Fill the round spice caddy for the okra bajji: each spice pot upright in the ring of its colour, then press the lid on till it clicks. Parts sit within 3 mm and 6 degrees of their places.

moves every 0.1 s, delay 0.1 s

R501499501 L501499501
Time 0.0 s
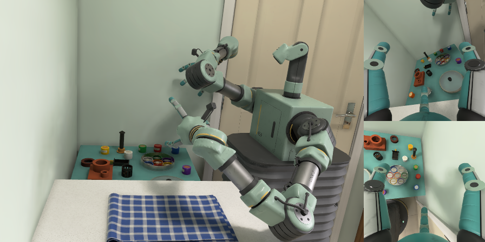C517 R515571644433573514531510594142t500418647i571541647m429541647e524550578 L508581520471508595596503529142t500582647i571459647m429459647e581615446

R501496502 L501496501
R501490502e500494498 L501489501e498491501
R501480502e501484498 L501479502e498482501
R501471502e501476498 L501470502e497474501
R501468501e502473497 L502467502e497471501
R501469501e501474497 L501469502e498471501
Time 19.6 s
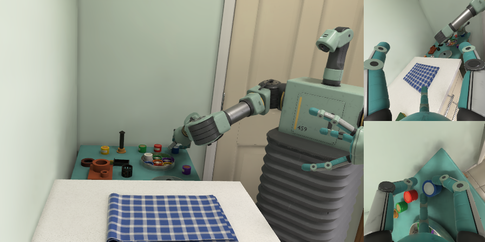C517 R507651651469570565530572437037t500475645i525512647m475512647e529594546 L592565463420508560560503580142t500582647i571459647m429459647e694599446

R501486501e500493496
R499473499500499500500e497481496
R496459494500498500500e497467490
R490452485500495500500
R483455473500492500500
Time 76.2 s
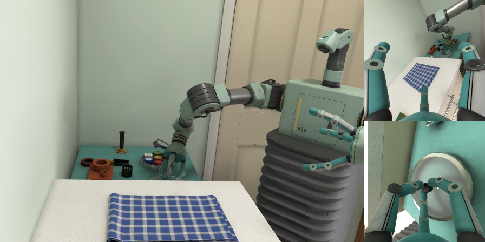C517 R502650556482569430517572567015t500490644i517507646m483507646e525565545 L592565463420508560560503580142t500582647i571459647m429459647e694599446

hold
R500498501
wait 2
R500488502
R500476503
R499462511500502501500
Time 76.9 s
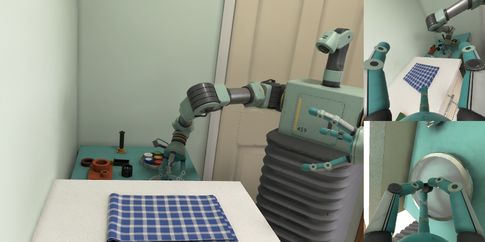C517 R501648556482569430517572567015t500490644i517507646m483507646e525564545 L592565463420508560560503580142t500582647i571459647m429459647e694600446

R497455522500505501500e499468507
R494461539500508500500
R491473553500511500500
R489485563500513500500
R488492567500514500500
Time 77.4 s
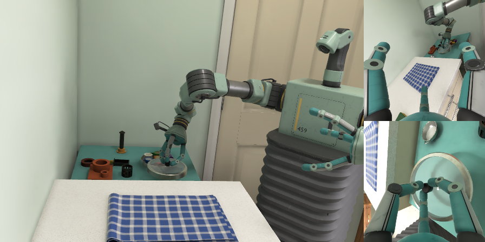C517 R499634568476569432523572565015t500490644i517507646m483507646e522553550 L592565463420508560560503580142t500582647i571459647m429459647e694599446

R488495568500514500500
R488496568500514500500
R489496568500514500500e482504552
R489496567500514500500e485504551
R490502563500513500500e488509548
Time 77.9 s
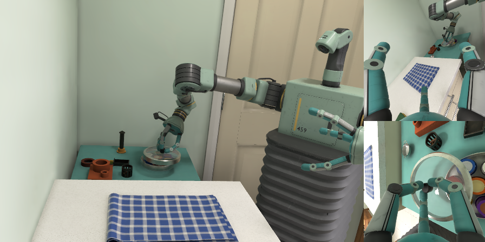C517 R492633595463569438535572560015t500490644i517507646m483507646e512553572 L592565463420508560560503580142t500582647i571459647m429459647e694599446

R491509556500511500500e491513545
R494516540500508500500e493517530
R496518523i491498496
R499513510
hold
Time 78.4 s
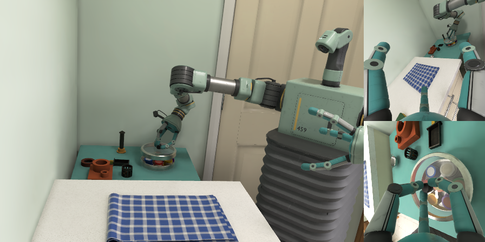C517 R488638613456569443542572555015t500490644i517507646m483507646e507558589 L592565463420509560560503580142t500582647i571459647m429459647e694599446

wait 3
Rm510498496
R501499500
hold
hold
R502506499
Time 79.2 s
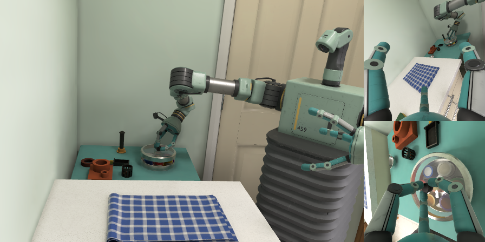C517 R488639613456569443543572555015t500490644i517507646m483507646e507559590 L592565463420508560560503580142t500582647i571459647m429459647e694599446

R502513498
R502517499
R502516499500501500500
R502513500
R502511501
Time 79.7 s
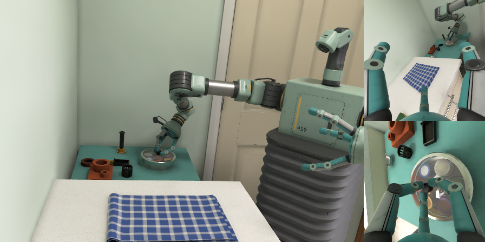C517 R488645613456569443543572554015t500490644i517507646m483507646e507563590 L592565463420509560560503580142t500582647i571459647m429459647e694599446

R502507501
Ri490500497m509499497
hold
hold
R500500499
R500497499
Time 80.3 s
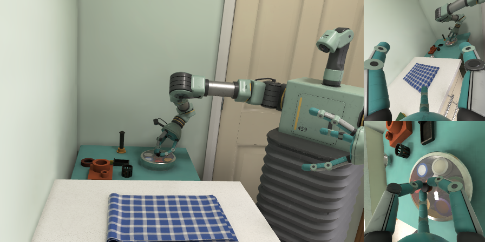C517 R489646613455569443542572554015t500488644i517506645m484505645e507565591 L592565463420508560560503580142t500582647i571459647m429459647e694599446

R500495499
R500495499
Rm509500497
Rt500502499
Ri490498496m509498496
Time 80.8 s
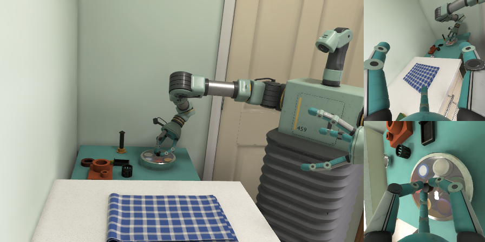C517 R488646613455569444543572554015t500490644i517508646m484508646e507564590 L592565463420508560560503580142t500582647i571459647m429459647e694599446

Rt500501500
hold
R501498500i489498495
R501499500t500504498i485496493m514495493
R501500500
R501501500t500502499i492498497m507497497
Rt500499500i500500501m500500501
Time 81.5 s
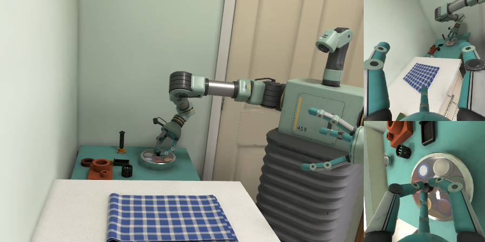C517 R488645613455569443543572554014t500491643i517508646m484508646e507564590 L592565463420508560560503580142t500582647i571459647m429459647e694599446

Rt500497500i502501500m498501500
Rt500496501i502502500m498502500
Rt500495501i503503500m497503500
R501499500t500490501i505504500m495504500
Rt500490502i505505500m497503500
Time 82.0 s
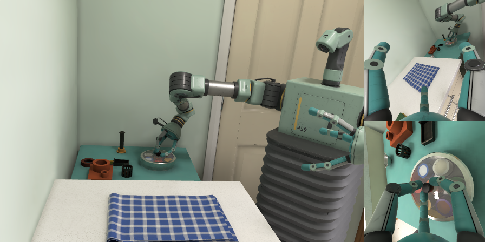C517 R488646612455569443543572554022t500486644i520509646m481509646e507564590 L592565463420508560560503580142t500582647i571459647m429459647e694599446

Rt500492502
Rt500495502i504505501m498503501
Ri503505501
Rm498503501
R501498501t500499500i503505501
R501497501t500498500i504506502m496504501
R501496501i504506502
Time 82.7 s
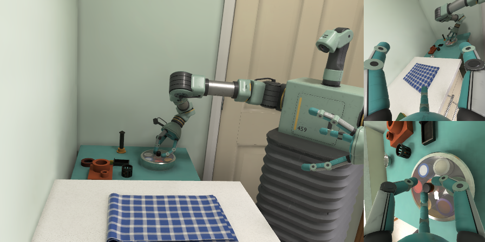C517 R488646612455569443543572554034t500476647i523512646m479512646e507564590 L592565463420508560560503580142t500582647i571459647m429459647e694599446

R501491501t500492500i511509501m490507501
R501483501i512509501m490507501
R501472501i511508500m495503500
R503459502i500499500m500499500e504471492
R506450505t500491500i503500499m495502499e505467493
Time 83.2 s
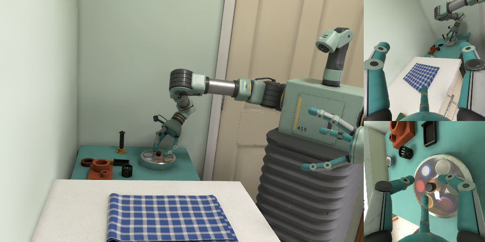C517 R488641613455569444543572554057t500468647i534522647m469519647e507560590 L592565463420508560560503580142t500582647i571459647m429459647e694599446

R510444511t500490500m493503500
R515446516t500491500i503501500
R519451521m496502500
R519461522
R516471519
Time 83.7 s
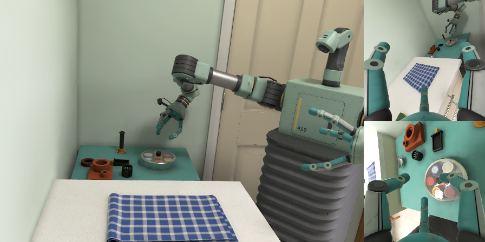C517 R492621617455570444543572555069t500457647i537522647m464521647e509546591 L592565463420508560560503580142t500582647i571459647m429459647e694599446

R512481513
R507489507
hold
hold
hold
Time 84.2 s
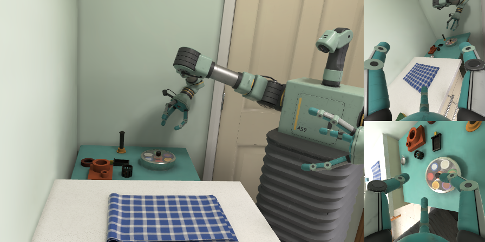C517 R496614622455569444543572554070t500457647i537522647m463522647e510540595 L592565463420508560560503580142t500582647i571459647m429459647e694599446

hold
R500507499t500508500i493495500m507496500
R498517497t500512500i490494500m511494500
R495531495t500512500i489494500m511494500e493527495
R493540493t500502500i498499500m502499500
R492545493t500509497i488493496m512493496
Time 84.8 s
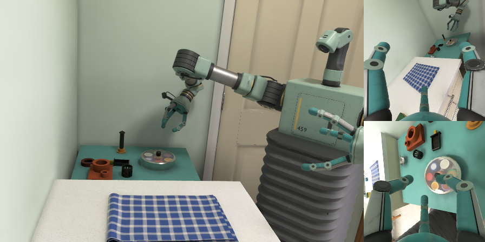C517 R495618621455569443543572554050t500467647i529517647m471517647e509544595 L592565463420508560560503580142t500582647i571459647m429459647e694599446

R492544493t500503500i497498500m503498500
R494536494t500509498i488493496m512493496
R496527495t500518493i478487489m522487489
R498515498t500502499i497498499m503498499
R500507499t500494503i508504504m492504504
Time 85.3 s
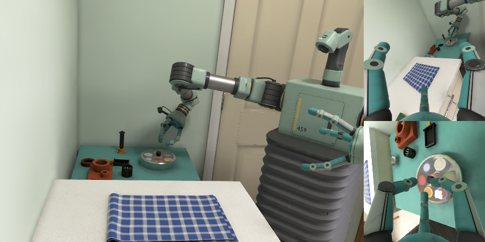C517 R492635619455569443543572554022t500479644i515509643m485509643e507556595 L592565463420509560560503580142t500582647i571459647m429459647e694599446

Rt500489505
hold
hold
R496507494t500501500i499500500m501500500
R492514489i499500500m501500500
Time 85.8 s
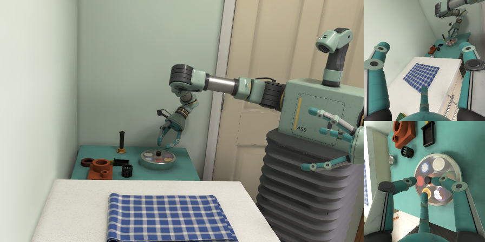C517 R492637618455569443543572554037t500473646i523513647m477513647e507557595 L592565463420508560560503580142t500582647i571459647m429459647e694599446

R489520485
R490520486t500504500i497498500m503498500
R493515490t500510500i496497500m504497500
R497510495t500505500i496497500m504497500
R499504498t500505500i496498500m504497500
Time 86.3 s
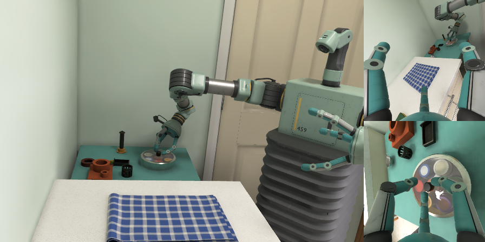C517 R488644613455569443543572554030t500478647i520512647m480512647e507562591 L592565463420508560560503580142t500582647i571459647m429459647e694599446

Rt500503500i495498500m505498500
Rt500501499i498499499m502499499
Rt500503498i494497497m506497497
Rt500506497i491495495m510495495
hold
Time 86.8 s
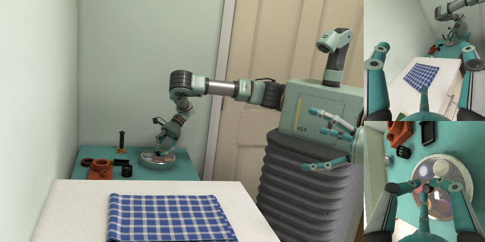C517 R488645613455569444543572554021t500484645i517509646m482509646e507563591 L592565463420508560560503580142t500582647i571459647m429459647e694599446

hold
hold
R501501501
R502505501e500509497
R502508501
R502509501
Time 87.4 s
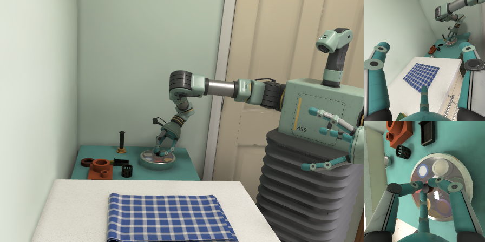C517 R488646613455569443543572554016t500489643i516507645m483507646e507563591 L592565463420508560560503580142t500582647i571459647m429459647e694599446

Ri492501497m508501497
Ri492502498m508503498
Rm507503498
hold
R500505500
hold
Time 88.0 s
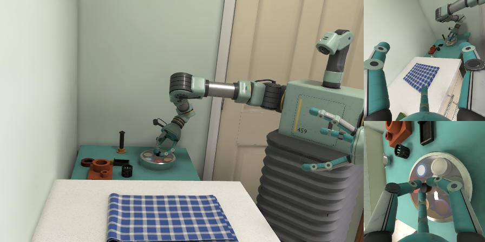C517 R488647613455569443542573554017t500485645i517504644m483503644e507565591 L592565463420508560560503580142t500582647i571459647m429459647e694600446

hold
Rt500506497m506504499
R501506501
R501510501
R501511501
Rt500505498i492502498m508502498
hold
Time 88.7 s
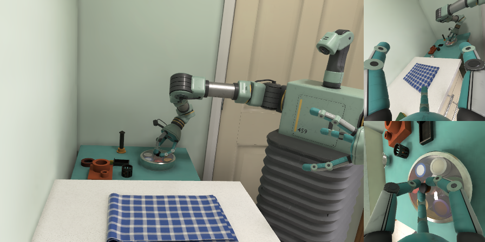C517 R488648613455569443542573554018t500483645i517502644m483501643e506566592 L593565463420508560560503580142t500582647i571459647m429459647e694600446

hold
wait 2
R500510501
R500512501
R500515501
R500515501
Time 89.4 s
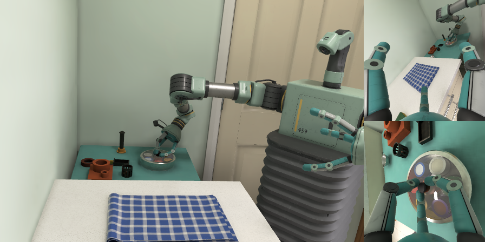C517 R488649613455569443542573554020t500480646i517499642m484498642e506567592 L593565463420508560560503580142t500582647i571459647m429459647e694600446

hold
R499513500
hold
hold
R498505499
R497497498
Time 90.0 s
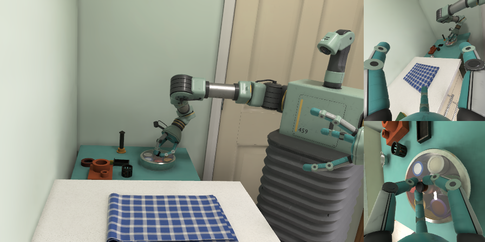C517 R489650614455569443542572555023t500477647i518494641m484494641e506568593 L593565463420508560560503580142t500582647i571459647m429459647e693600446

R497491498
R498486498
R499485499t500507497i492505500m507505500
R501487500i491500497m509501497
R501490500500500500500m511497496
